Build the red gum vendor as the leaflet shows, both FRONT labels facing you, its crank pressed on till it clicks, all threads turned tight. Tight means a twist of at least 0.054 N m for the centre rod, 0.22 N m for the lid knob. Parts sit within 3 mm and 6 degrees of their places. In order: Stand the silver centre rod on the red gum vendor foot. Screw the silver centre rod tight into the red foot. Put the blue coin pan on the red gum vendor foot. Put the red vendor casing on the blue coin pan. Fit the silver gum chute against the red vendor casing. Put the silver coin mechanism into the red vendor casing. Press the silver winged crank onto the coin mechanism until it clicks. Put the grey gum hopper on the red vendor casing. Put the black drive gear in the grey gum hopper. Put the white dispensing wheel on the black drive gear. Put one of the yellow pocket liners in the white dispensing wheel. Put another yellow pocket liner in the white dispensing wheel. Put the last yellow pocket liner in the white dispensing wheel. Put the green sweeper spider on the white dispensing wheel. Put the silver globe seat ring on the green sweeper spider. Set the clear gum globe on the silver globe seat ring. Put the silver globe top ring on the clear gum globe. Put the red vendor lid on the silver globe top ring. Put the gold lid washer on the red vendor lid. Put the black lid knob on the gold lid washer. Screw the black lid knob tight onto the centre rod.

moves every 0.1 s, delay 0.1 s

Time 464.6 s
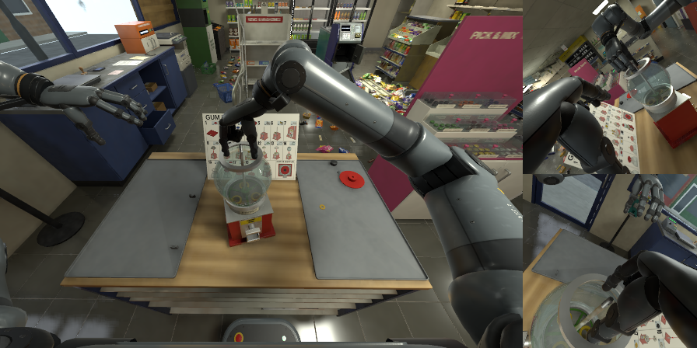C546 R486568339494599489403496522040t518503626i526575628m506544575r487540567e586558305 L411559348540591509410541482096t517518619i529391622m506388622r482388618e383572270 E500546

hold
hold
Rt497457480
hold
hold
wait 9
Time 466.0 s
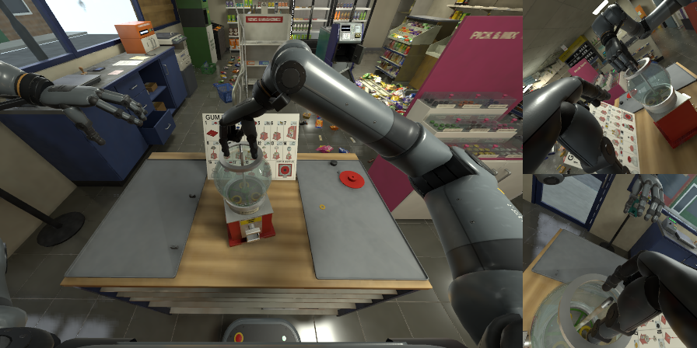C546 R486568339494599489403496522040t518503626i526575628m506544575r487540567e586558305 L411559348540591509410541482096t517518619i529390622m506388622r482388618e383572270 E500546

hold
hold
Rt498456479
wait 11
Rt497457480
hold
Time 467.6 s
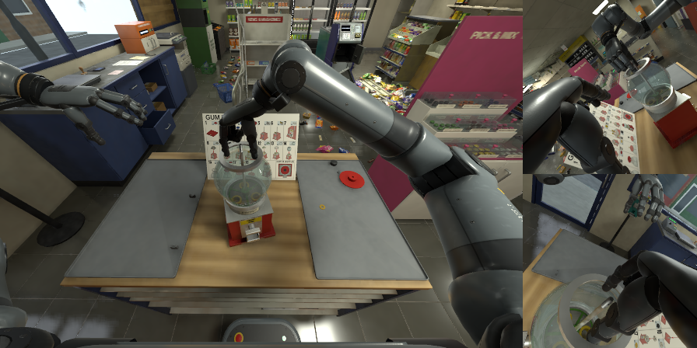C546 R486568339494599489403496522040t519503626i526575628m506544575r487540567e586558305 L411559348540591509410541482096t517518619i529390622m506388622r482388618e383572270 E500546

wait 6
R500501500
hold
R500501500
Rt496457479
hold
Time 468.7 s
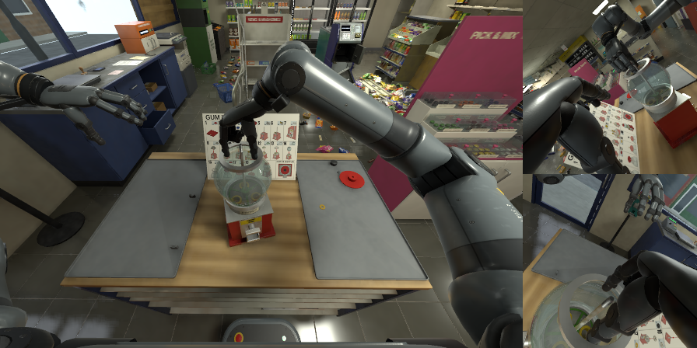C546 R486569339494599489403496522040t518503626i526575628m506544575r487540567e586558305 L411559348540591509410541482096t517518619i530390622m506388622r482388618e383572270 E500546

hold
Rt498473491i503529495
Rt498492497i500506497
Rt498498498i500501497
Rt499501498i500500497
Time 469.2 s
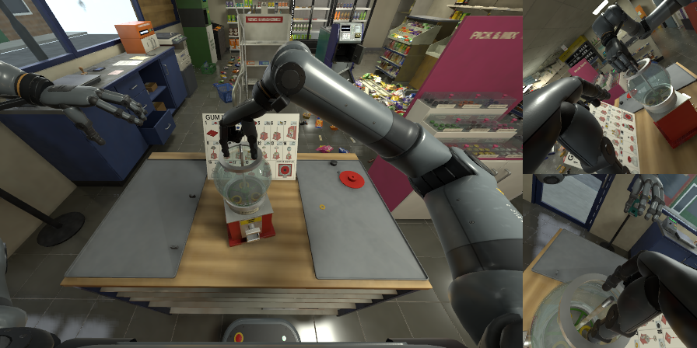C546 R486569339494599489403496522039t518503625i526574627m506544575r487540567e586558305 L411559348540591509410541482096t517518619i530389622m506388622r482388618e383572270 E500546

Rt499505499
Rt500508499
Rt500509500 Li500498499
Rt500510500
Rt500509500i499489498m500500499r500500499
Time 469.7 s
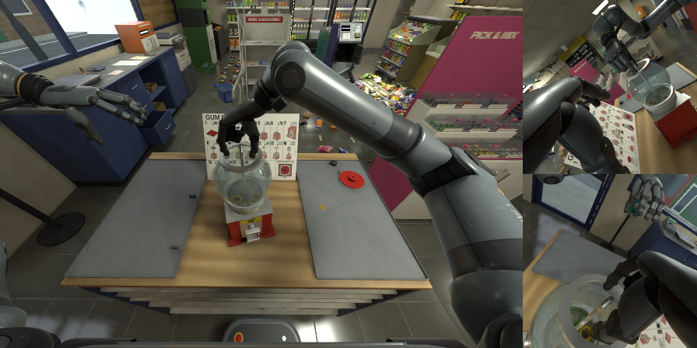C546 R486568339494599489403496522031t517511624i526575625m506544575r487540567e586558305 L411559348540591509410540482096t517518619i530389622m506388622r482388618e383572270 E500546

Rt501519497i498479494m500500497r500500497
Rt500502500i500502500m500501500r500499500
Rm500500501r500500501
hold
Rt500496500
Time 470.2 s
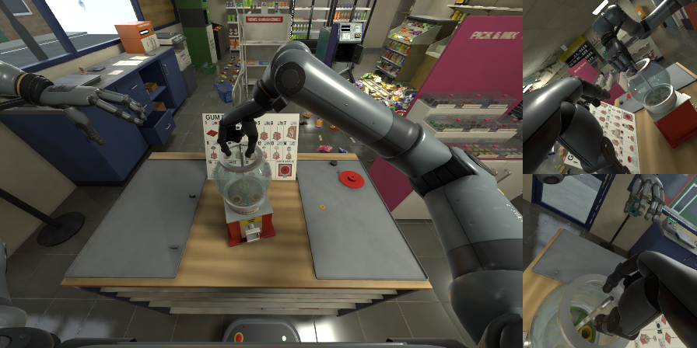C546 R486568339494599489403496522022t517520624i526573625m506544575r487540566e586558305 L411559348540591509410541482096t517518619i530390622m506388622r482388618e383572270 E500546

hold
hold
R501500499
R501500498
R501500497
R502500496
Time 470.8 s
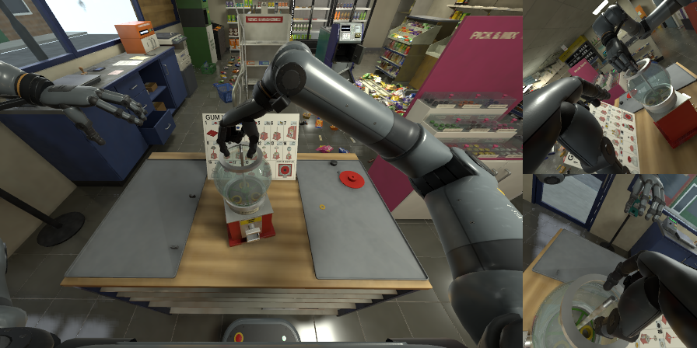C546 R486569338494599489403496522025t517518623i526575625m506544575r487540567e587558305 L411559348540591509410541482096t517518619i530389622m506388622r482388618e383572270 E500546

R502500495
R502499495
R503499495
R503500494
R502500494
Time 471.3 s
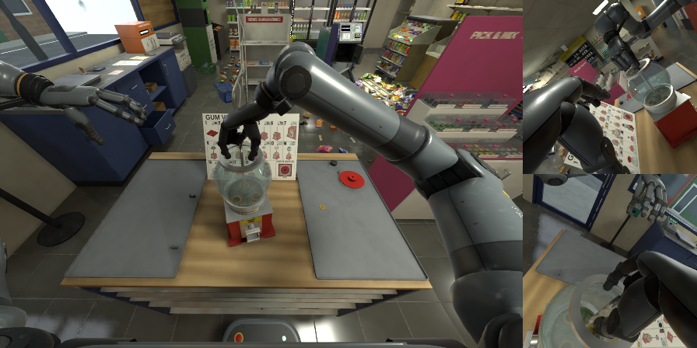C546 R487568336494599489403496522025t517518623i526575625m506544575r487540567e588558304 L411559348540591509410541482096t517518619i530389622m506388622r482388618e383572270 E500546

R502500494
R502500493 L500499499
R502500492
R502500491 Li500499499
hold
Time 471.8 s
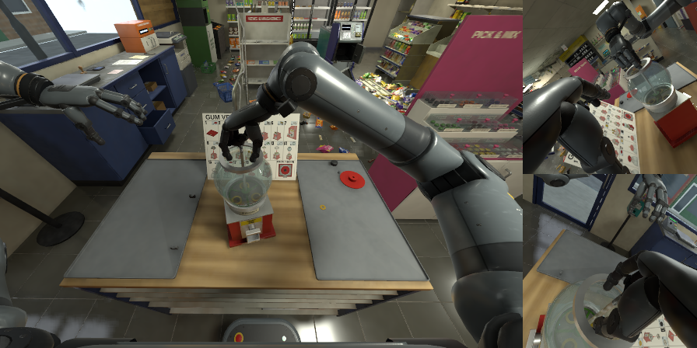C546 R488568334494599489403496522026t517518623i526575625m506545575r487540567e590558302 L411559347540591508410541482096t517518619i530389621m506388622r482388618e383572269 E500546

R501500494501500500500m500499499
R500500496 Li500496498
R499500499
R498500501m500498499
R498500502
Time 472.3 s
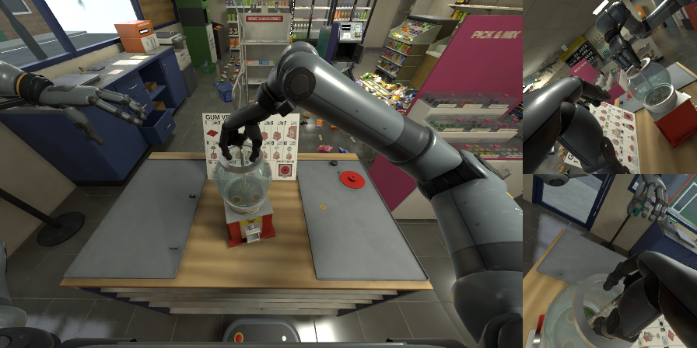C546 R488568334494599489403496522026t517517623i526575625m506544575r487540567e590558303 L411559347540591508410541482096t517518619i529391622m506388622r482388618e383572269 E500546

R497500505
R497500508
R497500508
R498500505m500501501
R499499503
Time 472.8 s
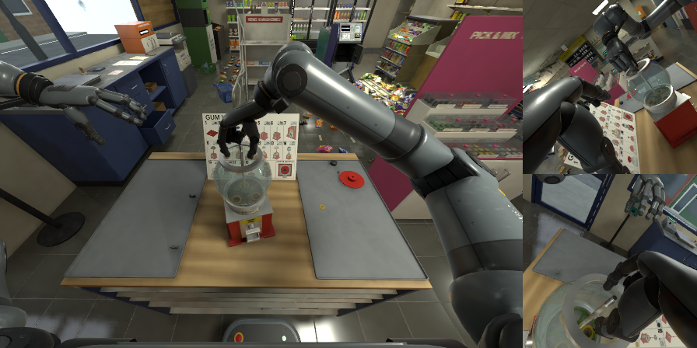C546 R486569338494599489403496522025t517517623i526575625m506543574r487540567e587558304 L411558348540591509410540482096t517518619i529391622m506388622r482388618e383572270 E500546

hold
R500500499
hold
hold
hold
R501500499
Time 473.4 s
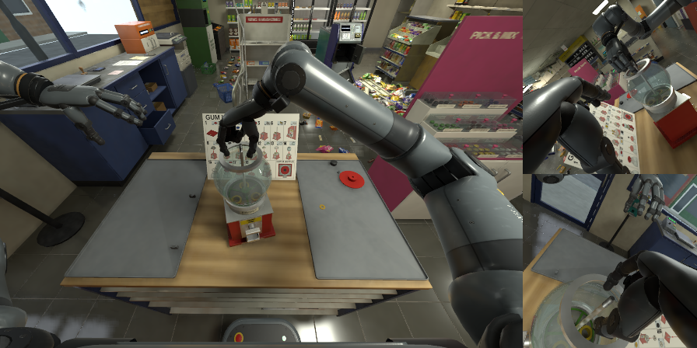C546 R486569339494599489403496522025t517517623i526575625m506544575r487540567e587558305 L411558348540591509410540482096t517518619i529391622m506388622r482388618e383572270 E500546

R501500497
R502499495
R502499495
R502500494
R502500494
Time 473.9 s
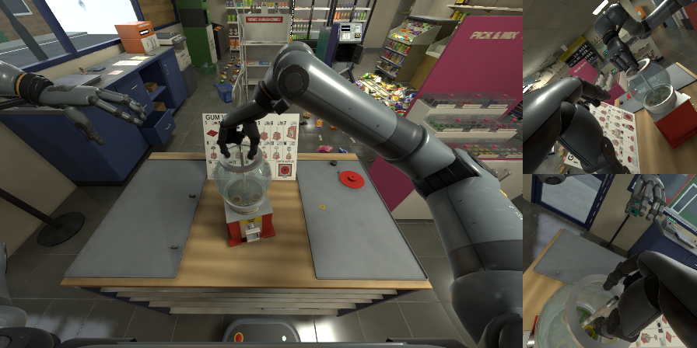C546 R486568337494599489403496522025t517517623i526575625m506544575r487540567e588558304 L411558348540591509410541482096t517518619i529391622m506388622r482388618e383572270 E500546

R503500494
R503500494
R502500494
R502500492
R503500491m500499499
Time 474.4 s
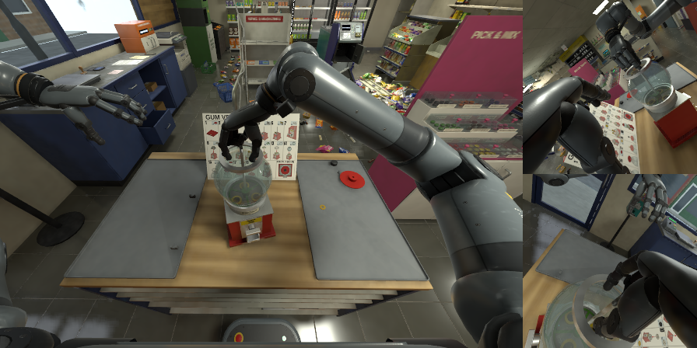C546 R488568334494599489403496523026t517517623i526575625m506545576r487540567e590559302 L411559347540591508410541482096t517518619i529391622m506388622r482388618e383572269 E500546

hold
hold
Rm500498499
R500500496
R499500499
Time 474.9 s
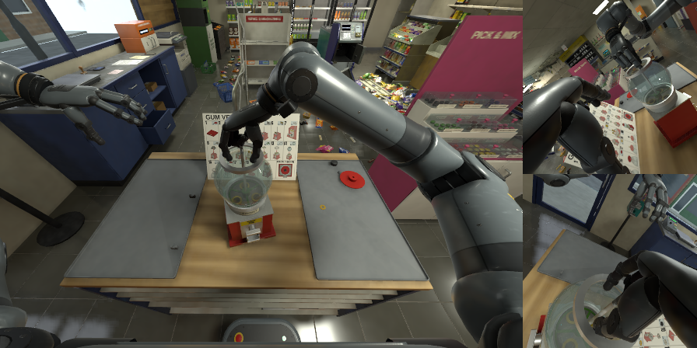C546 R488568333494599489403496523026t517517623i526575625m506545575r487540567e590559302 L411559347540591508410541482096t517518619i529391622m506388622r482388618e383572269 E500546

R499500501m500498498
R498500502m500498498
R498500506
R497500508
R497500508m500500501
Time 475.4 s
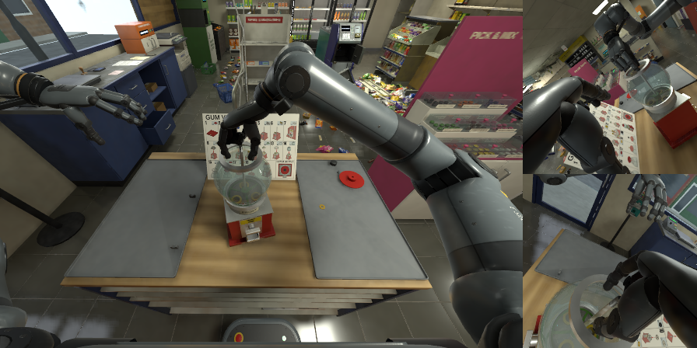C546 R487569337494599489403496522025t517517623i526575625m506543574r487540567e588559305 L411558348540591509410540483096t517518619i529390622m506388622r482388618e383572270 E500546

R498500506m500501501
R499499503
hold
hold
hold
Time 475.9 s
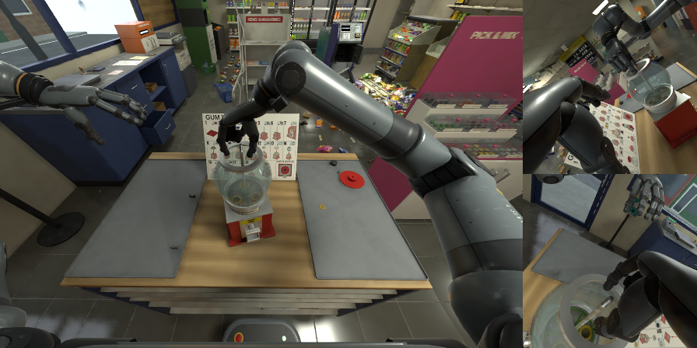C546 R486568339494599489403496522025t517517623i526575625m506543575r487540567e586558305 L411558348540591509410540482096t517518619i529390622m506388622r482388618e383572270 E500546

hold
hold
R501500499
R501500497
R502500495
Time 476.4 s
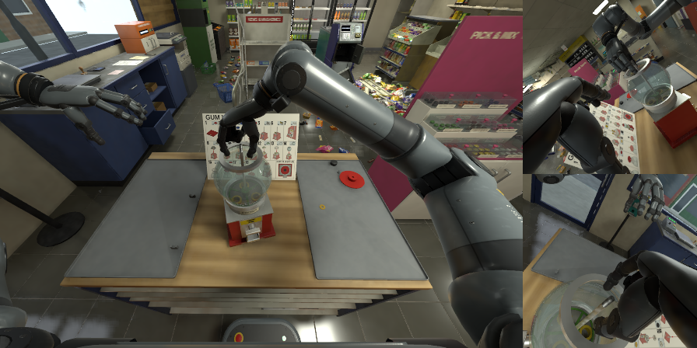C546 R486568338494599489403496522025t517517623i526575625m506544575r487540567e587558305 L411558348540591508410541482096t517518619i529390622m506388622r482388618e383572270 E500546

R503500494
R503500494
R503500494
R503500494
R502500494
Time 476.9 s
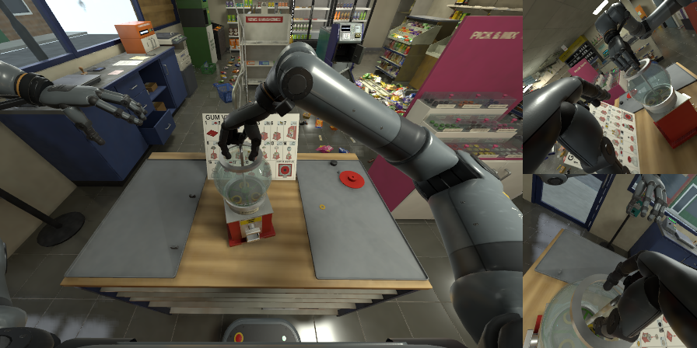C546 R487568335493599490403496522025t517517623i526575625m506544575r487540567e589559304 L411558348540591508410541482096t517518619i529390622m506388622r482388618e383572270 E500546

R502500493
R503500491
R503500490
R502500490m500499500
R502500492
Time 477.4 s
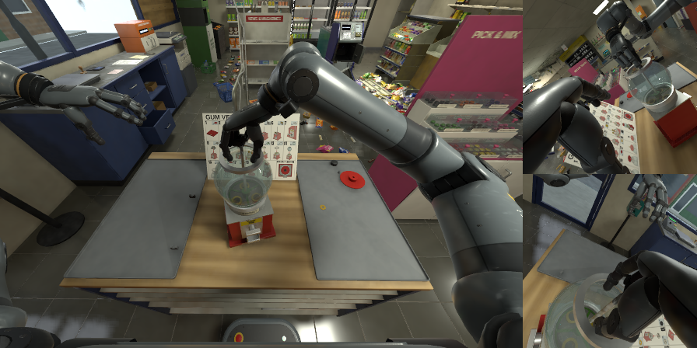C546 R489568333494599489403496523026t517517623i526575625m506545575r487540567e591559302 L411559347540591508410541482096t517518619i529390622m506388622r482388618e383572269 E500546

R501500495
R500500497m500498500
R499501499
R498501501
R497500502
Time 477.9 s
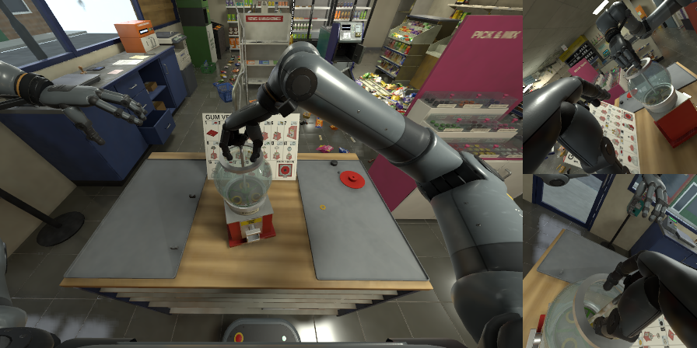C546 R488568334494599489403496523026t517517623i526575625m506544575r487540567e590559302 L411559347540591508410541482096t517518619i530390622m506388622r482388618e383572269 E500546

R497500505
R496500507
R496500509
R497500507m500501500
R499500503
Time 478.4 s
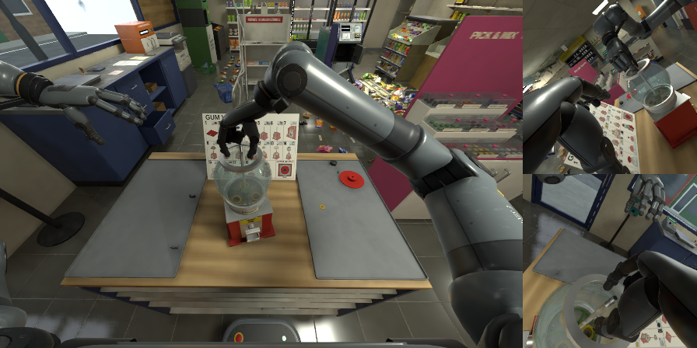C546 R486569338494599489403496522025t517517623i526575625m506543575r487540567e587559305 L411558348540591509410540482096t517518619i530390622m506388622r482388618e383572270 E500546

R500499500
hold
hold
Li500498499
Rt500503500i500497500
